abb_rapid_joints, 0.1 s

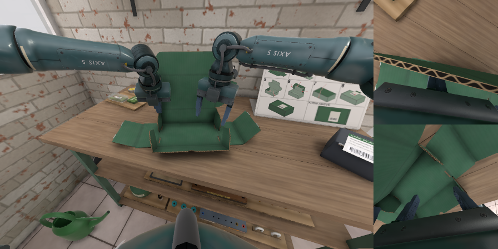R joints 113 27 -99 90 -67 88 -90, 474 -84 105, 0 8 -100, -49 -87 -8, 84. L joints 122 26 -116 93 -82 69 -115, 549 112 89, 38 1 -93, 3 -100 0, 0. Torso joints 261. Base. Head 0 38. Camera 114 0 351, 79 0 -61, 0 -100 0
T_ROB_R: MoveAbsJ [113.3,27.4,-99.3,89.6,-67.2,87.7,-89.9], vmax, fine, tool0;
T_ROB_R: g_MoveTo 84.2;
T_ROB_L: MoveAbsJ [121.5,26.3,-115.7,92.9,-82.2,68.9,-115.4], vmax, fine, tool0;
T_ROB_L: g_MoveTo 0.0;
Set_torso [260.5];
Set_base [0.0,0.0,0.0];
Set_head [-0.1,38.0];

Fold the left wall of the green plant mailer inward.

T_ROB_R: MoveAbsJ [117.1,30.0,-100.2,94.0,-65.9,88.0,-71.0], vmax, fine, tool0;
T_ROB_L: MoveAbsJ [120.4,26.0,-116.3,92.7,-82.0,68.7,-115.6], vmax, fine, tool0;
Set_base [0.1,0.0,0.0];
